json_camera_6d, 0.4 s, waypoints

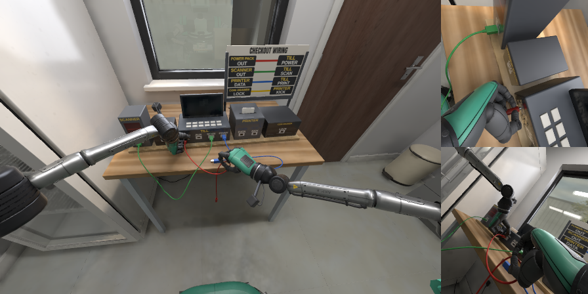R 4 60 570, -57 16 80, -50 -84 -19, 0, tips 17 38 107, 19 51 109, 7 45 64, -10 43 56, -22 42 51. L -156 -28 673, 53 -3 84, 72 -51 -47, 1, tips 17 -34 106, 18 -56 109, 7 -45 63, -10 -43 56, -22 -42 51. Base. Head -6 34. Camera 1283, 1 -73 -68
{"right": {"position": [0.004, 0.060, 0.570], "rotation": [-0.647, 0.512, -0.565, -0.504, -0.843, -0.188], "gripper": 0.000, "thumb": [0.017, 0.038, 0.107], "index": [0.019, 0.051, 0.109], "middle": [0.007, 0.045, 0.064], "ring": [-0.010, 0.043, 0.056], "little": [-0.022, 0.042, 0.051]}, "left": {"position": [-0.156, -0.028, 0.673], "rotation": [-0.442, -0.861, 0.253, 0.721, -0.508, -0.471], "gripper": 0.001, "thumb": [0.017, -0.034, 0.106], "index": [0.018, -0.056, 0.109], "middle": [0.007, -0.045, 0.063], "ring": [-0.010, -0.043, 0.056], "little": [-0.022, -0.042, 0.051]}, "base": [0.000, 0.000, 0.000], "head": [-0.100, 0.602]}

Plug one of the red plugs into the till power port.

{"right": {"position": [0.004, 0.060, 0.570], "rotation": [-0.647, 0.512, -0.565, -0.504, -0.843, -0.188], "gripper": 0.001, "thumb": [0.018, 0.045, 0.104], "index": [0.020, 0.046, 0.105], "middle": [0.007, 0.045, 0.064], "ring": [-0.011, 0.043, 0.056], "little": [-0.021, 0.042, 0.052]}, "left": {"position": [-0.156, -0.031, 0.674], "rotation": [-0.449, -0.861, 0.239, 0.721, -0.507, -0.473], "gripper": 0.000, "thumb": [0.020, -0.046, 0.100], "index": [0.021, -0.043, 0.100], "middle": [0.007, -0.045, 0.063], "ring": [-0.010, -0.043, 0.056], "little": [-0.021, -0.041, 0.052]}, "base": [0.000, 0.000, 0.000], "head": [-0.101, 0.602]}
